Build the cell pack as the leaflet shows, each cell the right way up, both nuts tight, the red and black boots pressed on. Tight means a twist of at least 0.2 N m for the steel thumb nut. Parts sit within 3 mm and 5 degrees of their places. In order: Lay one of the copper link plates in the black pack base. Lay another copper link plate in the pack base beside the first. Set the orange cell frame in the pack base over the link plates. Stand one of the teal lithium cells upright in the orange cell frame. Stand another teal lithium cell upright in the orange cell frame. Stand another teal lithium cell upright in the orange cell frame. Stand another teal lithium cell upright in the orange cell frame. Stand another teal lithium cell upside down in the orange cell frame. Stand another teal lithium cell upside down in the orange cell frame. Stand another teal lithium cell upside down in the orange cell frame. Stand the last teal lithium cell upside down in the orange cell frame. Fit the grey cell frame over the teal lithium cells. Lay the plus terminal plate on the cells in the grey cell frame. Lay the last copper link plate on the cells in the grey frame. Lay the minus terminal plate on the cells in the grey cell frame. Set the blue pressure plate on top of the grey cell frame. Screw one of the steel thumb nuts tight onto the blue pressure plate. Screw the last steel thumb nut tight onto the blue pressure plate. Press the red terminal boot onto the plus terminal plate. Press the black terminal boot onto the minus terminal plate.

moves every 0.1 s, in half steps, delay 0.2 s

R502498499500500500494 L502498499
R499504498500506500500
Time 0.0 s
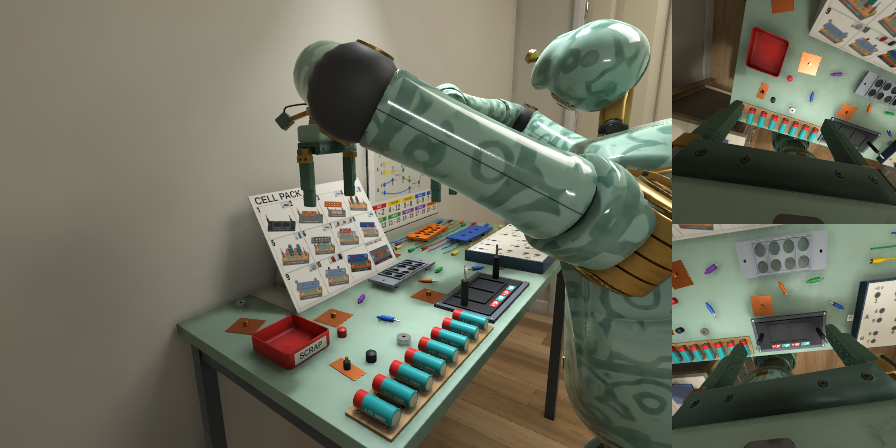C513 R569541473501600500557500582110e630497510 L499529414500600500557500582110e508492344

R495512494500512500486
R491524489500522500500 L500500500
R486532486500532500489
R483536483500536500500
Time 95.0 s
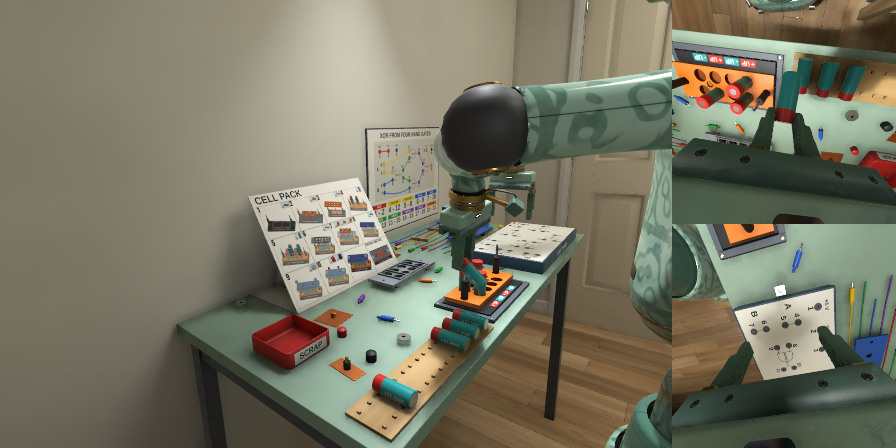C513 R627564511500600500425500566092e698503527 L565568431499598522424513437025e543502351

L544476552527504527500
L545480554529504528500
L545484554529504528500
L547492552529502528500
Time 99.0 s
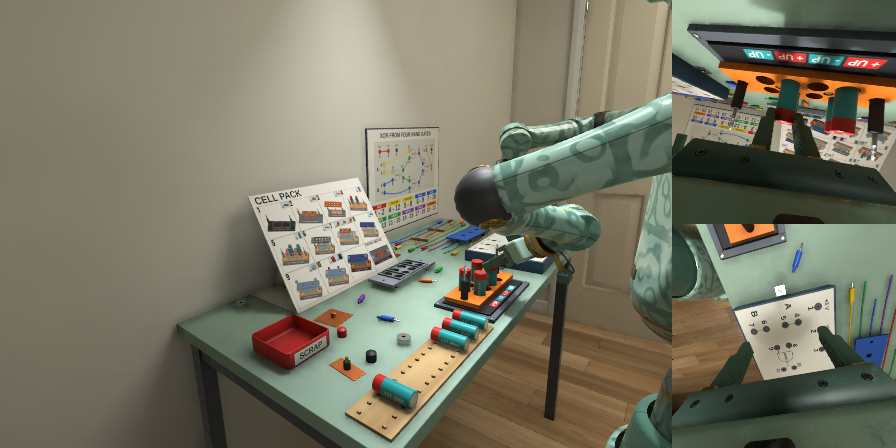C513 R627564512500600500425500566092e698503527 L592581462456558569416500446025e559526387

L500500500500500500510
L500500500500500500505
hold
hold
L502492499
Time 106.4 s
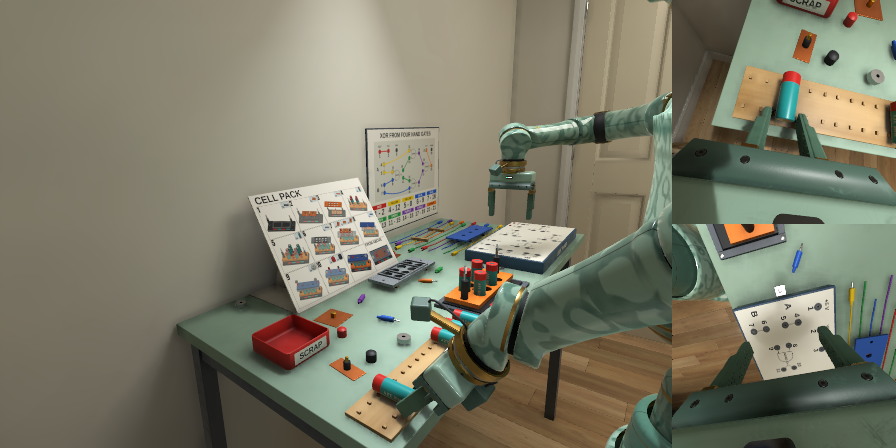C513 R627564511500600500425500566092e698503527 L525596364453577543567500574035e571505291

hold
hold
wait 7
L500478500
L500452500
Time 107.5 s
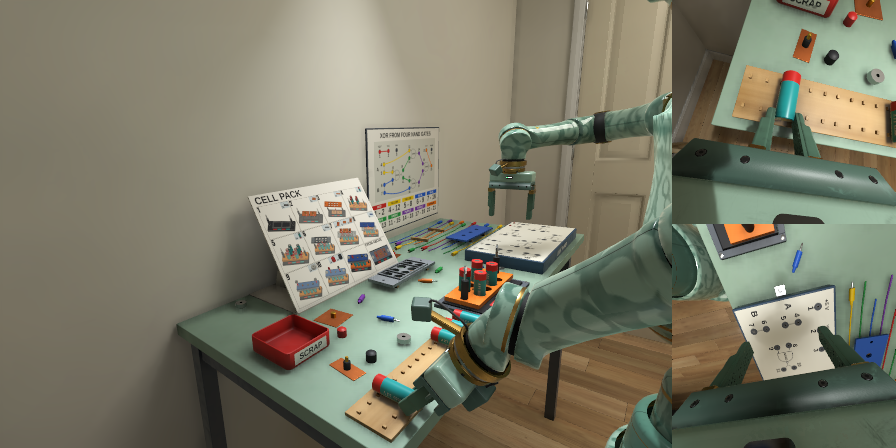C513 R627564511500600500425500566092e698503527 L525596364453577543567500574025e571505291

L500422500
L503406503
L507412512503498495500
L513430525505494488500e514484488
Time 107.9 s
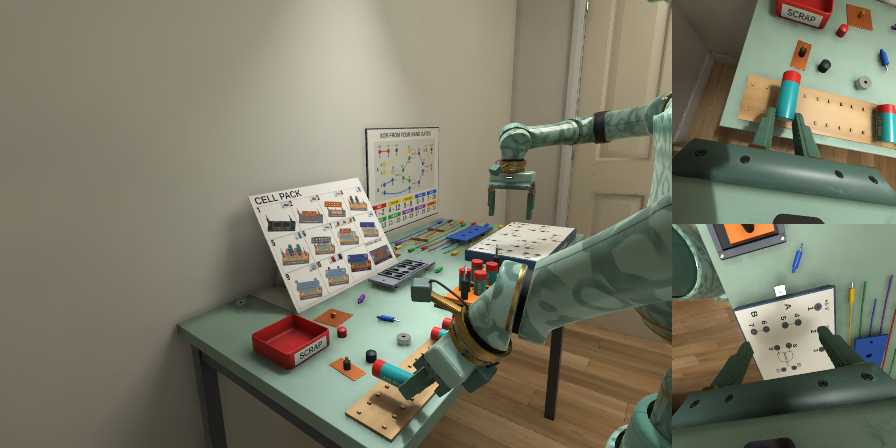C513 R627564511500600500425500566092e698503527 L525587364453577543567500574025e573500288

L522454542508492478500
L531472555511490473500
L536482564511490467500
L537486566510488465500
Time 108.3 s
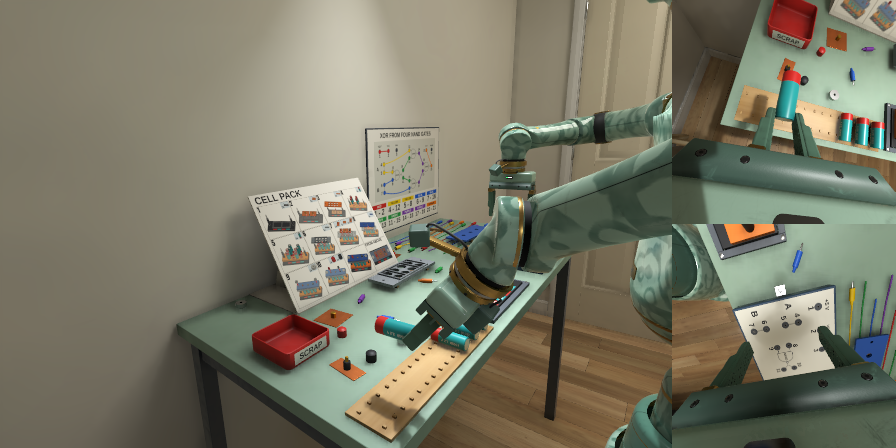C513 R627564511500600500425500566092e698503527 L528572369458580543564492577025e576496286

L537486566510486465500
L537486566509486467500
L537486566507486465500
L537486566504486465500
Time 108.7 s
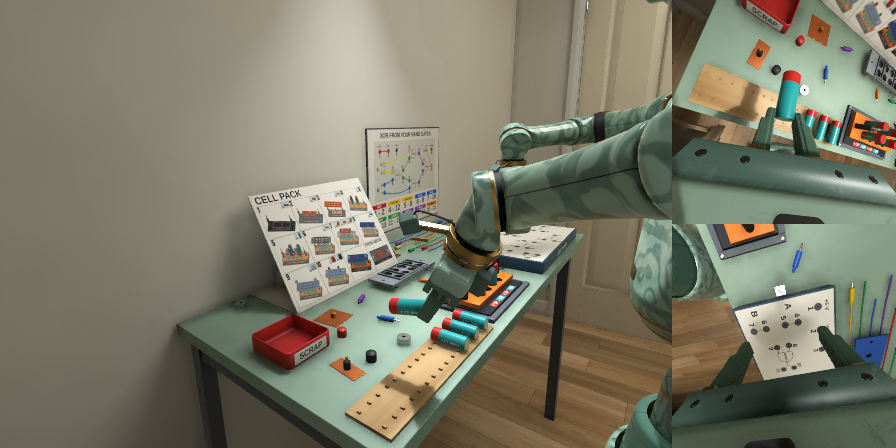C513 R627564511500600500425500566092e698503527 L536569383475585546552472581025e570501291

L537486566504486465500
L537484566504486465500e461520551
L538484564503486466500e463516555
L538484564500486466500e464516559
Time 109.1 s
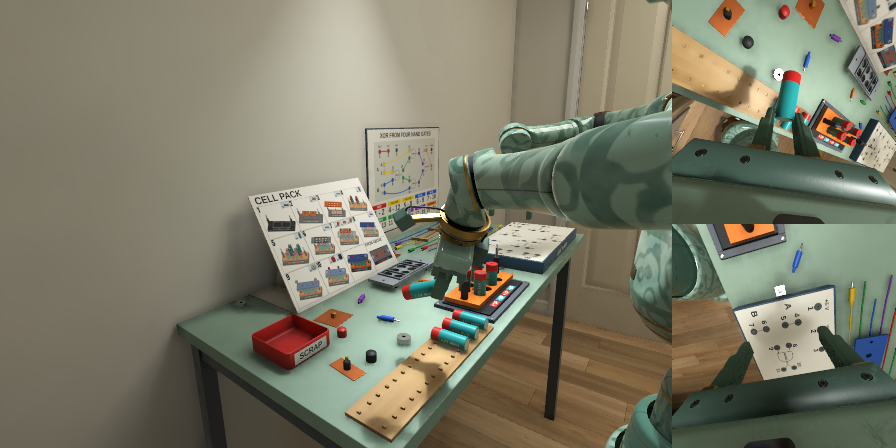C513 R627564511500600500425500566092e698503527 L544566397492588547533458584025e562508301

L537486563499486464500
L536484564499486464500
L537484563497486466500
L537484563496486467500
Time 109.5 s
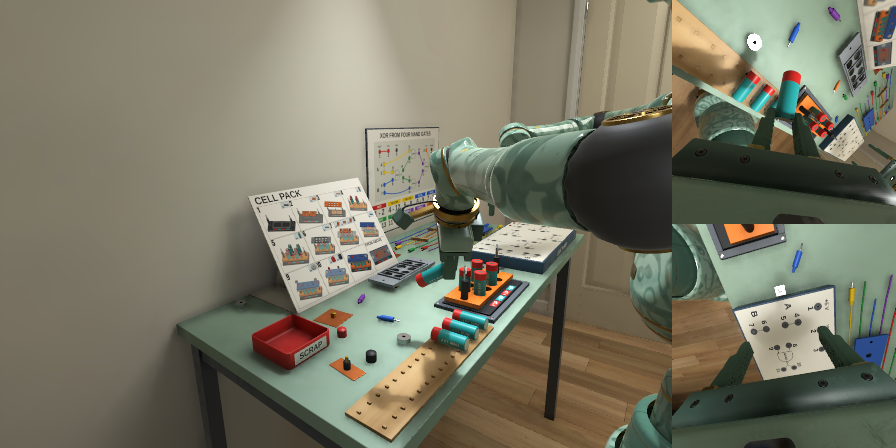C513 R627564511500600500425500566092e698503527 L551563409508588548515452586025e554512313

L537484563493486467500
L537482566492488465500
L536482564492488465500
L537482563492486465500
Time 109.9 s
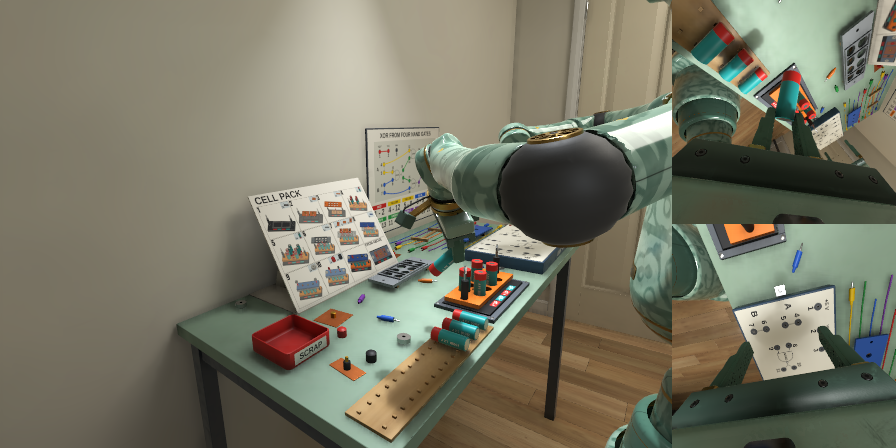C513 R627564511500600500425500566092e698503527 L560560424527585546491455589025e548514327

L537482563490486466500
L537482563489488468500
L537486563486490468500
L536492561486490468500
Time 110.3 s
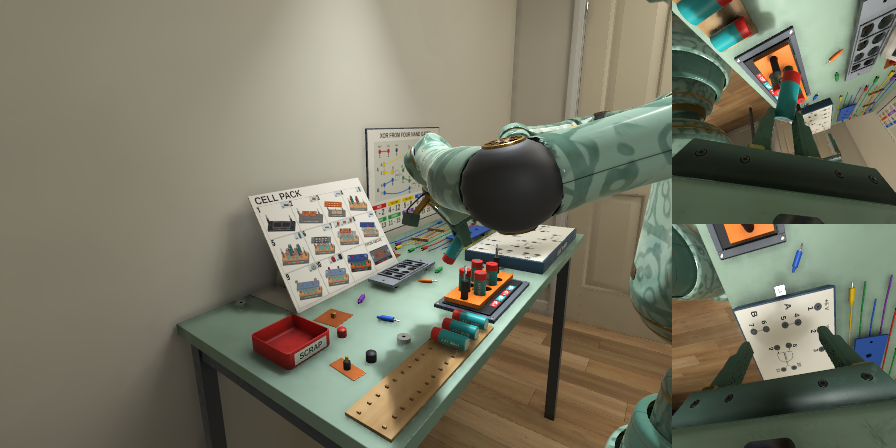C513 R627564511500600500425500566092e698503527 L568557438544579543472467590025e546515342

L536504561486490468500
L533514558486490470500
L528532549485492473500
L521548537488492479500
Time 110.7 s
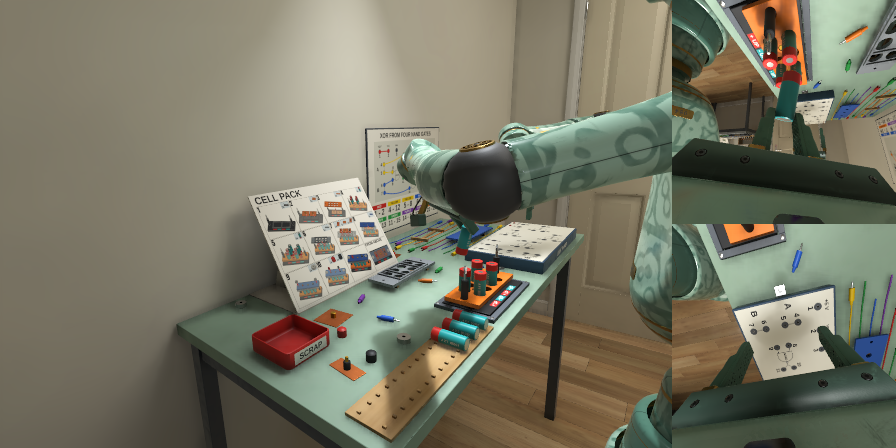C513 R627564512500600500425500566092e698503527 L575555450557572539460483590025e546517358

L511562522
L505568509500498497500
L503558503
L501542502
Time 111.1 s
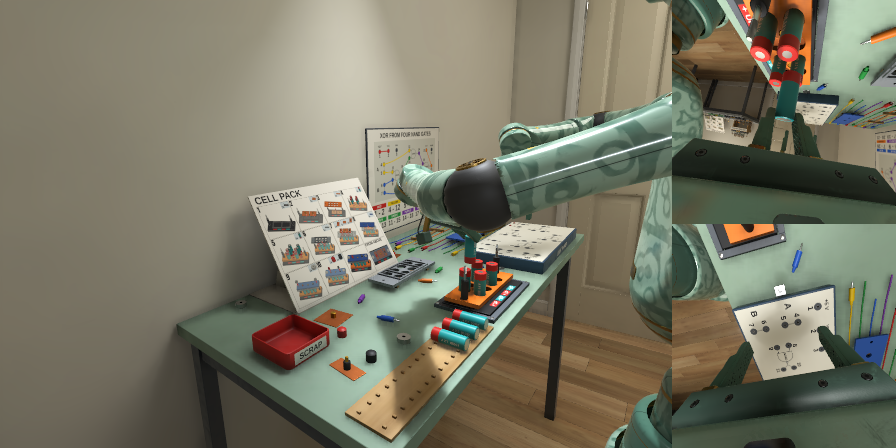C513 R627564512500600500425500566092e698503527 L580565460568565535454500589025e550523369

L500522500
L500508497
hold
hold
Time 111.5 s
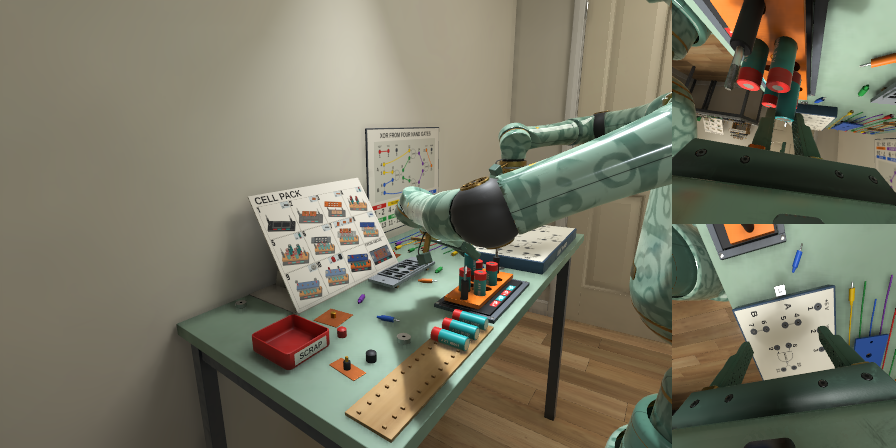C513 R627564512500600500425500566092e698503527 L581575461568564536454500589025e553529370

hold
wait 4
L502502499
L502506499
L503506497
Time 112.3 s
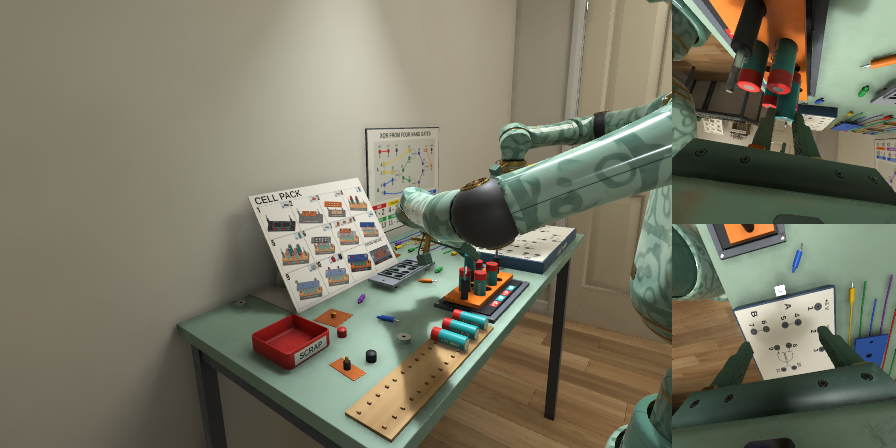C513 R627564512500600500425500566092e698503527 L581575460568564536454500589025e553528370

L503506497
L503506497
L502506496
L502504499
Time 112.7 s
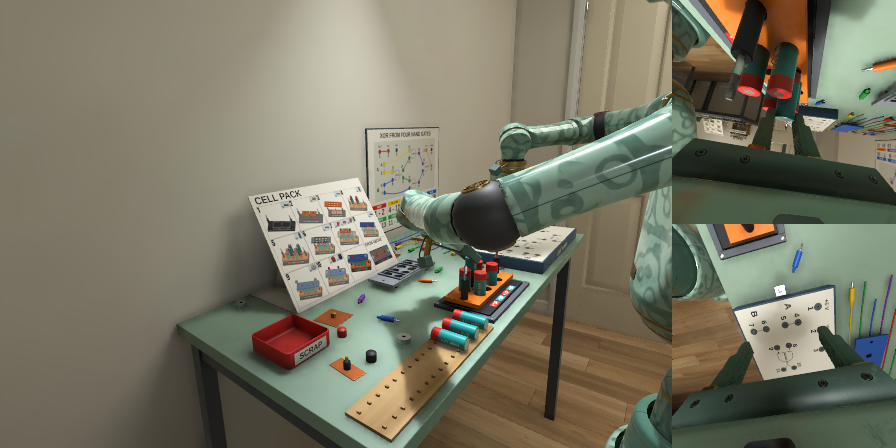C513 R627564512500600500425500566092e698503527 L581577460568564536453500589025e553529370

L502502499
L502502499
L502504499
L500504500
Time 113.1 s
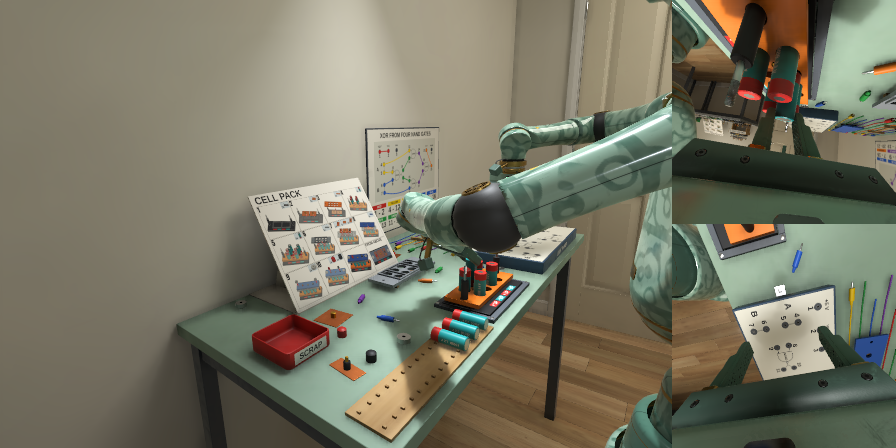C513 R627564512500600500425500566092e698503527 L581578460568564536453500589025e553530370

L500504500
L502506499
L502508499
L500508500
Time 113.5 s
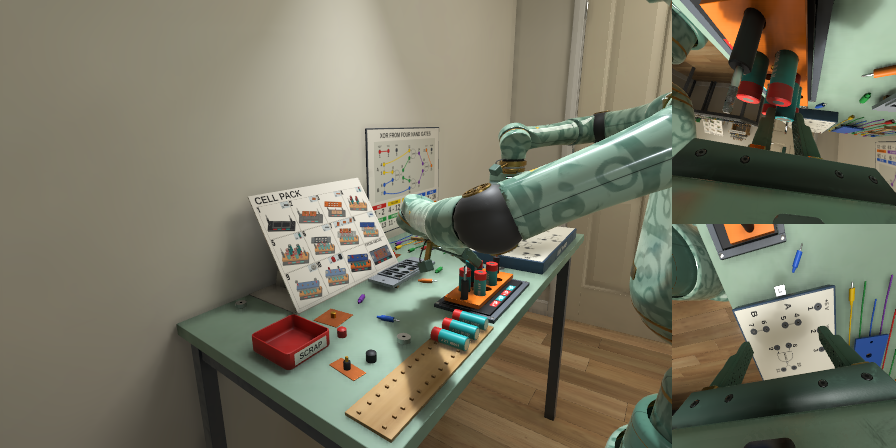C513 R627564512500600500425500566092e698503527 L581579460568564536454500589025e553530370

L500508500
L500508500
hold
L502502499
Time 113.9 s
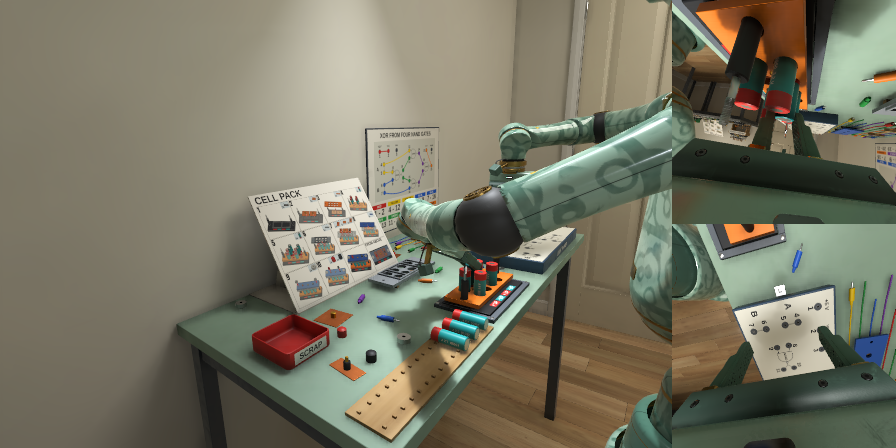C513 R627564512500600500425500566092e698503527 L581581460568564536454500589025e554531370

hold
hold
L500498500
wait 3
L500500500500500500510
L500500500500500500505
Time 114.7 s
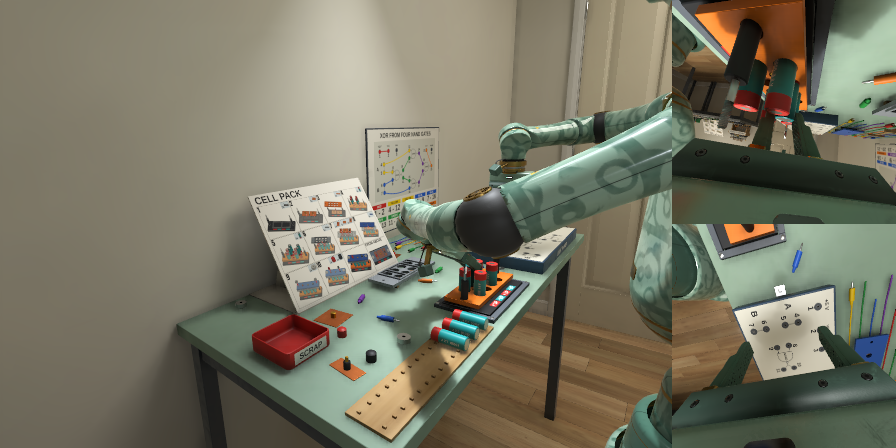C513 R627564512500600500425500566092e698503527 L581581460568564536454500589025e554532370

hold
L502498499
R498498494500498503497 L502490499
R487496485498494507500 L500472497
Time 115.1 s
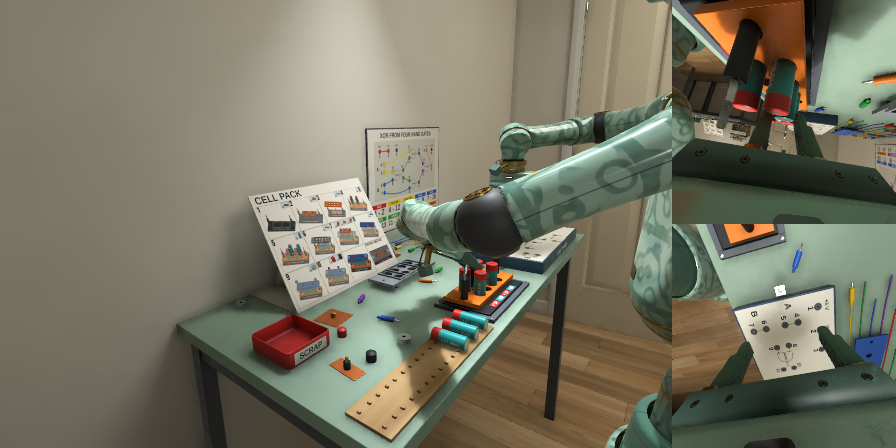C513 R627564512500600500425500566092e698503527 L581581460568564536454500589030e554532370

R473492471496490514493 L499460496500502503500
R458488457495484519500 L495462488501504507500
R449486446494480524494 L489468478505508512500
R446484441493480526500 L482470466505514519500
